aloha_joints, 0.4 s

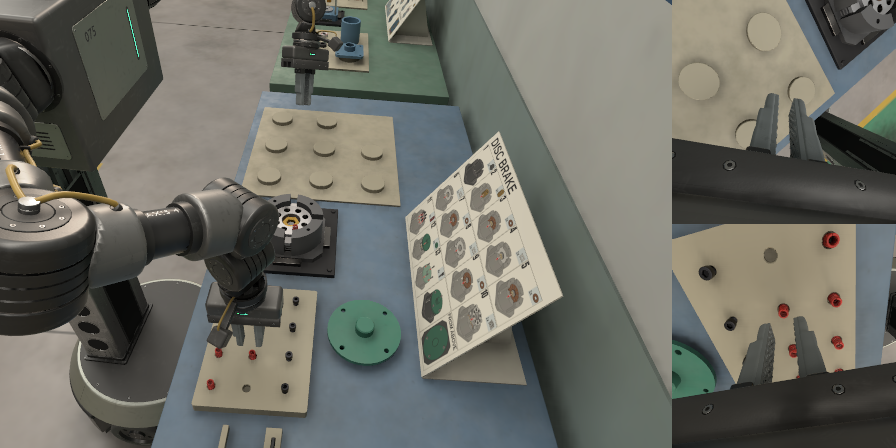R joints 103 53 -122 115 -67 -2 56, 444 -376 76, 0 0 -100, -100 -5 0, 20. L joints 104 54 -104 123 -58 13 119, 450 227 187, 2 -44 -90, -69 -66 30, 12. Torso joints 785. Base. Camera 583 -791 769, -2 72 -70, 99 9 6
[1.813, 0.942, -1.809, 2.145, -1.021, 0.231, 2.081, 0.11, 1.791, 0.931, -2.126, 2.012, -1.172, -0.035, 0.986, 0.18, 0.785, 0.000, 0.000, 0.000]

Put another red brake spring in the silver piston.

[1.813, 0.940, -1.809, 2.144, -1.021, 0.231, 2.082, 0.11, 1.764, 0.931, -2.130, 1.999, -1.156, -0.057, 0.974, 0.18, 0.785, 0.000, 0.000, 0.000]
